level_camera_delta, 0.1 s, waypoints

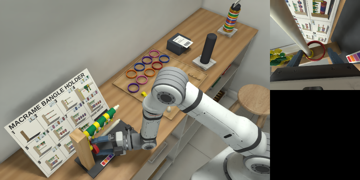R -167 912 457, -99 10 -10, 12 98 -13, 80. Base. Camera 1015, 0 76 65, 100 0 0

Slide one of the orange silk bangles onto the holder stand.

R533495489500501499500 B500500500
